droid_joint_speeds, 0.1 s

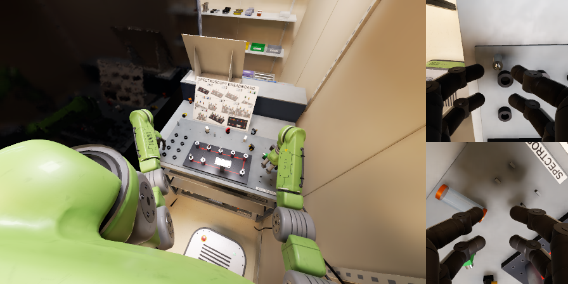R joints -10 5 47 59 124 143 -6, 542 -115 86, 0 0 -100, -77 64 0, 28, tips 18 -22 147, 18 22 147, -18 22 146, -18 -22 146. L joints 43 -4 59 51 130 134 -91, 409 505 67, -1 0 -100, 100 4 -1, 28, tips 18 22 146, 18 -22 147, -18 -22 147, -18 22 147. Torso joints 782. Base. Camera 102 30 761, 56 23 -79, 39 -92 0

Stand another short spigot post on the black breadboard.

[0.00, 0.00, 0.00, 0.00, 0.00, 0.00, 0.00, 0.78, 0.000, 0.000, 0.000, 0.000, 0.000, 0.000, 0.000, 0.000, 0.000, 0.000, 0.000, 0.000, 0.01, 0.02, -0.22, 0.08, 0.18, -0.25, 0.25, 0.78, 0.000, 0.000, 0.000, 0.000, 0.000, 0.000, 0.000, 0.000, 0.000, 0.000, 0.000, 0.000, 0.001, 0.000, 0.000, 0.00]
